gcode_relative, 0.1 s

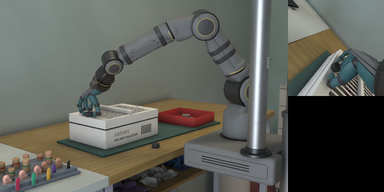R 476 316 107, -1 0 -100, 100 -2 -1, 26, tips 13 13 91, 13 66 92, 5 37 62. Base. Camera -517 1225 385, 63 -76 -15, -77 -63 -1

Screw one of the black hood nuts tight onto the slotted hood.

G91 G1 X0.0 Y0.0 Z0.0 A-0.1 B0.1 C8.3 S25.5
